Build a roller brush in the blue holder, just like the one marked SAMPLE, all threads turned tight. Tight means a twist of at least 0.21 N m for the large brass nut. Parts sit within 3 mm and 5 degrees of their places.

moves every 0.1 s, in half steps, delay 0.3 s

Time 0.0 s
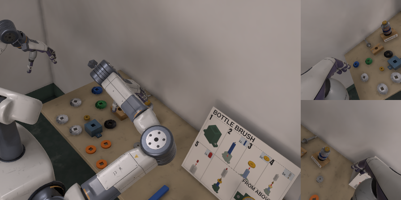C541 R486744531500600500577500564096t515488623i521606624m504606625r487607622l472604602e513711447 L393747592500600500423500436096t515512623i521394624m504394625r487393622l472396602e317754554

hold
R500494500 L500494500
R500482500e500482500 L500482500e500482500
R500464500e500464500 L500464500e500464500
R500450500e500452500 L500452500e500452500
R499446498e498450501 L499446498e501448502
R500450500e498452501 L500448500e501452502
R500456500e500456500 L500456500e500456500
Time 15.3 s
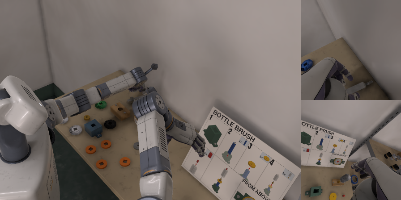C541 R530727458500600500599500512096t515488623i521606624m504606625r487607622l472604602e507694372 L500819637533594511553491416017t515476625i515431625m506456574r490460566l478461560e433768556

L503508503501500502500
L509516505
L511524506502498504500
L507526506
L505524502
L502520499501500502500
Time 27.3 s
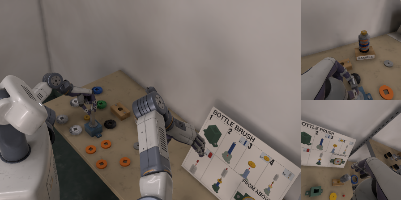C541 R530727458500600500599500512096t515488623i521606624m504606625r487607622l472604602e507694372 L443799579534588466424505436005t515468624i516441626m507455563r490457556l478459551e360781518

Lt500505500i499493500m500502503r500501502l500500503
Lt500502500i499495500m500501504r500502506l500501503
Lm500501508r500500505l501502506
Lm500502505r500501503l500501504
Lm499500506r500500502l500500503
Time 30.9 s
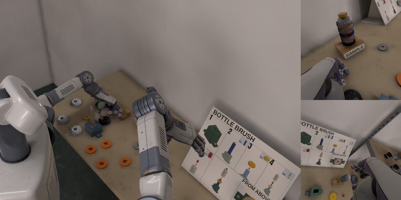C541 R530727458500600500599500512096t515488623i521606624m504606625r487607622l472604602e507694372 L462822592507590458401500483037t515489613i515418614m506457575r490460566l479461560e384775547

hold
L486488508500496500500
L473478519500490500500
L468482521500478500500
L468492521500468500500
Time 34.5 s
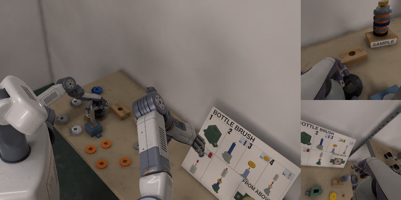C541 R530727458500600500599500512096t515488623i521606624m504606625r487607622l472604602e507694372 L448820600525591466420500440032t515486611i516421611m506456566r490460559l479460553e370777535

L497398473498528501500
L495404459498528501500
L493416444497526499500m500499499r500499499l500499500e483474506
L489442432499526498500e479486492
L488470429500526500500e480496485
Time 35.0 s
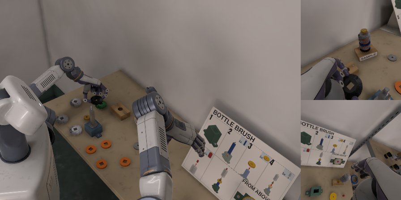C541 R530727458500600500599500512096t515488623i521606624m504606625r487607622l472604602e507694372 L447796594517591462409500459033t515486611i516421611m506456563r490459557l478459551e368770541

L492498442498518501500
L495514460498510501500
L498514481
hold
hold
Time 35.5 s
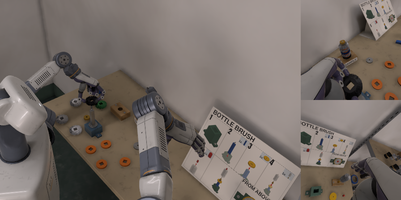C541 R530727458500600500599500512096t515488623i521606624m504606625r487607622l472604602e507694372 L444787578509591459402500479033t515486611i516421611m506455562r490458556l478458551e363767538

L500500500
L499502498
L497514499500498500500
L498526501
L500532500499498498500
L500534500
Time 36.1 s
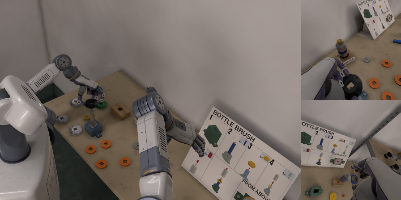C541 R530727458500600500599500512096t515488623i521606624m504606625r487607622l472604602e507694372 L444788577509591459402500479033t515486611i516421611m506455562r490458556l478458551e362768537

L500532500
L500528500
L500536500
L500550500
L500566500
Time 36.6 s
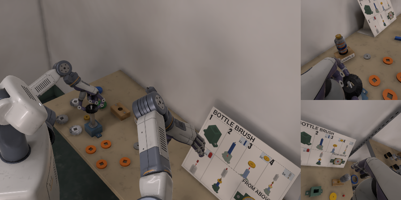C541 R530727458500600500599500512096t515488623i521606624m504606625r487607622l472604602e507694372 L444797577510591459402500478033t515486611i516421611m506455562r490458556l478458551e363771534

L500574500
L500568500
L500556500
L500536500
L500516500t501495499i500504499r500499500
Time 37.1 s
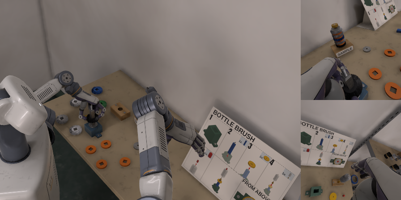C541 R530727458500600500599500512096t515488623i521606624m504606625r487607622l472604602e507694372 L444813577510590458402500478033t515486611i516421611m506455562r490458556l478458551e364776531

Lt500498500i500501500
Lt500501502i500499502r500501500
Lt499503505i500497505r500501500
Li500498505
Lt500502503
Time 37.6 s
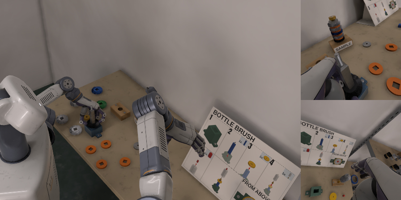C541 R530727458500600500599500512096t515488623i521606624m504606625r487607622l472604602e507694372 L444818577510591459402501478034t515487611i515420611m506455562r490458556l478458551e365778530

Li500499501m500501504r500500503l501502502
L500496500t501501500m500502507r500501504l500501503
L499482503i500498500m500501508r500501503l501502505
L499464507t500498496i500503493m500500508r500501507l500502507
L500440504t500497498i500501500m500500505e490474517
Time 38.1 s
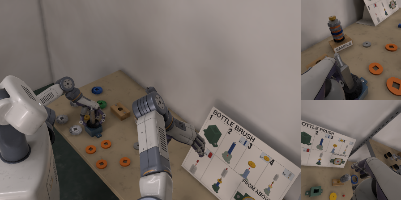C541 R530727458500600500599500512096t515488623i521606624m504606625r487607622l472604602e507694372 L444818577510591459403500478038t514490616i515418616m506455564r490459558l478459552e365778530

L500420500500502500500t500495499i500504500m500500501r500500503l500500502
L502404490500506500500t501498497i500500499m500500501r500500502l501500501
L508402479500508500500t500498500i500504497r499500500l501500500
L517430449498508501500t500496500i500505497m500500498r500499498l500500498
L526468421498508501500t500501498i500498500m500500501r500500501l500499500
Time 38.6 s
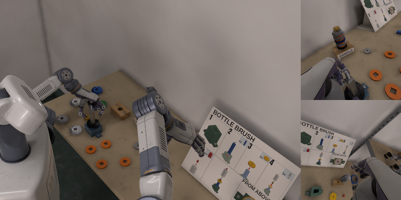C541 R530727458500600500599500512096t515488623i521606624m504606625r487607622l472604602e507694372 L444804577510591459402501479033t515486614i515420615m506456573r490460565l478461559e363773533

L529508404498508501500t500500499i500499500m500501500r500500501l500499500
L531536403500508500500t500502496i500497498m500500502l500500501
L531552403499508498500t500501500i500501499
L529558408499506498500t500497500i500504499m500500498r500500498l500500499e488522459
L527566413499506498500t500501500i500500499m500500501r500500501l501500500e494522461
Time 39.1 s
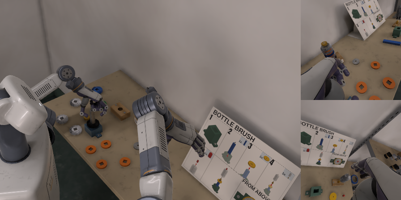C541 R530727458500600500599500512096t515488623i521606624m504606625r487607622l472604602e507694372 L449794560506591458401500486031t515485611i515421612m506457574r490460566l479460559e361771532

L524570417500508500500t500498499i500502499m500500499r500500499l501500499
L521576429500508500500t500496499i500503499m500500497r500500497l501500498
L515576445500508500500t500495499i500505499m500500497r500500497
L509568465t501502498i500497499m500500502r500500502l500500501
L504554480499502498500t500504499r500500502
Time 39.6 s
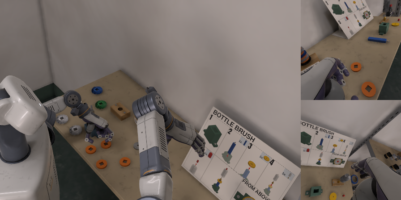C541 R530727458500600500599500512096t515488623i521606624m504606625r487607622l472604602e507694372 L456812535503591458400500493028t515483610i516424610m506456573r490460564l479460558e359779520

L500530491r500500502
L499510498500500500500t500502500r500500501
hold
hold
L501510493
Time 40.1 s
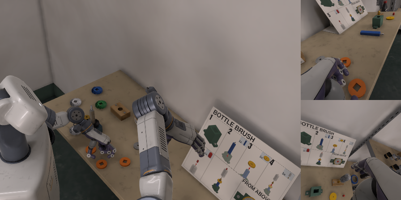C541 R530727458500600500599500512096t515488623i521606624m504606625r487607622l472604602e507694372 L458824530502590457400500496032t516485609i516421609m506456574r490460566l479460559e359782515

L502520484
L501526482
L501528488
L500522496
L499516498t501496498i501506499
L499508498t501489498i501512499
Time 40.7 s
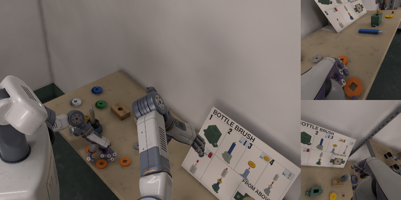C541 R530727458500600500599500512096t515488623i521606624m504606625r487607622l472604602e507694372 L458827527502590457400500496032t516485608i516421609m506456574r490460566l479460559e360783513

Lt501489498i501511499
Lt499498499i500502499
Lt500498499i501504498m500500498r500500499l500500499
Lt500495498i501507497m500500497r500500497l500500497
Lt500494499m500500497
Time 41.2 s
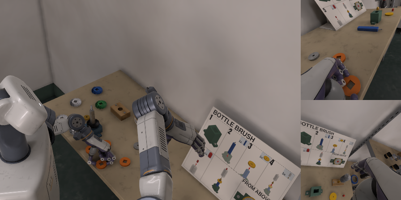C541 R530727458500600500599500512096t515488623i521606624m504606625r487607622l472604602e507694372 L458831526502590457400500496026t517482607i516426609m506456574r490460566l479460559e360784512

L500498500m500500497r500500497l501499497
L500486500m500500497r500500497l501499498
L500472504m500500497l501499498
L494456520m500500497r500500497l500500498
L489442538500498500500
L484430558500496500500m500500497r500499497l500500498
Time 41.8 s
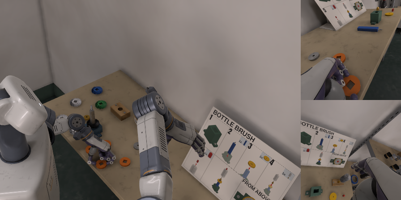C541 R530727458500600500599500512096t515488623i521606624m504606625r487607622l472604602e507694372 L458830526502590457400500496026t516482607i516426608m506456570r490460562l479460555e360784512

L481426570500494500500
L477426576500494500500m500500497r500499498l500499498
L477426580500494500500
L477428580500494500500
L478430582500494500500m500499498r500499499
